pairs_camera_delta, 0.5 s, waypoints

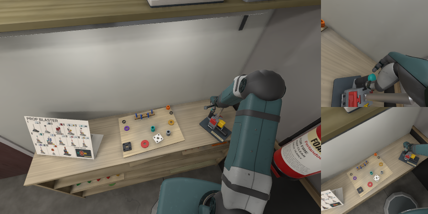R 356 11 957, 15 63 76, 8 -78 62, 20, tips 15 23 125, 15 72 126, 6 44 73. Base. Head 11 51. Camera 927, 0 -63 -78

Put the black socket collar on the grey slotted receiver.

position x=-25 y=-6 z=-12 rotation rx=+0.1 ry=-1.5 rz=-1.9 grip=+1 thumb thumb_x=+0 thumb_y=+0 thumb_z=+0 index index_x=+0 index_y=+0 index_z=+0 middle middle_x=+0 middle_y=+0 middle_z=+1 | base forward=+0 left=+0 turn_left=+0.0
